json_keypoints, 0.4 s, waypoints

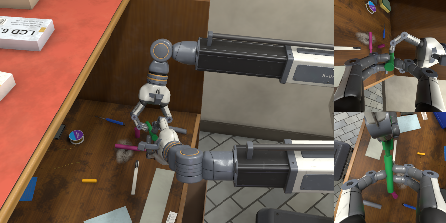R 707 13 127, 7 51 -86, 93 28 25, 9, tips 0 -15 129, 12 12 129, -12 12 129. L 685 58 161, 53 -72 -45, -11 -58 80, 7, tips 0 14 130, 12 -8 130, -12 -12 131. Camera 503 770 949, 14 -71 -69, -98 -19 0
{"right": {"points": [698.5, -48.1, 229.5, 693.7, 9.2, 123.2, 721.0, 17.4, 130.4], "thumb": [0.0, -14.9, 128.6], "index": [11.5, 11.6, 129.4], "middle": [-11.5, 11.7, 129.4]}, "left": {"points": [621.7, 144.9, 215.3, 683.3, 50.4, 172.1, 686.4, 66.1, 150.5], "thumb": [0.0, 13.8, 129.6], "index": [11.5, -8.5, 130.3], "middle": [-11.5, -12.0, 131.2]}}

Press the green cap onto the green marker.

{"right": {"points": [695.5, -41.4, 232.9, 695.0, 17.3, 127.7, 713.6, 22.8, 132.7], "thumb": [0.0, -2.3, 121.1], "index": [11.5, 1.4, 124.2], "middle": [-11.5, 1.5, 124.2]}, "left": {"points": [624.5, 138.4, 210.9, 686.5, 46.0, 165.0, 688.8, 57.6, 148.9], "thumb": [0.0, 3.2, 124.4], "index": [11.5, -0.4, 125.6], "middle": [-11.5, -1.8, 125.0]}}
